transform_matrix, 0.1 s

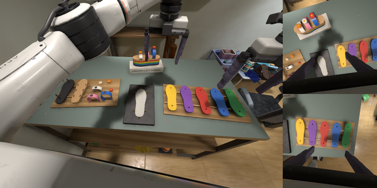R 465 -308 187, 0 0 -100, 1 -100 0, 128. L 583 -5 196, 0 0 -100, 0 -100 0, 128. Base. Head 10 52. Camera 144 13 474, 61 11 -78, 17 -98 0
right matrix: 1.000 0.008 -0.001 0.465 0.008 -1.000 0.002 -0.308 -0.001 -0.002 -1.000 0.187; gripper: 0.128
left matrix: 1.000 0.004 0.002 0.583 0.004 -1.000 0.002 -0.005 0.002 -0.002 -1.000 0.196; gripper: 0.128
base: 0.000 0.000 0.000
head: 0.175 0.899

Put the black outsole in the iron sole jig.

right matrix: 1.000 0.027 -0.003 0.478 0.027 -1.000 0.011 -0.323 -0.002 -0.011 -1.000 0.145; gripper: 0.088
left matrix: 1.000 0.013 0.002 0.574 0.013 -1.000 0.002 0.026 0.002 -0.002 -1.000 0.189; gripper: 0.088
head: 0.174 0.899
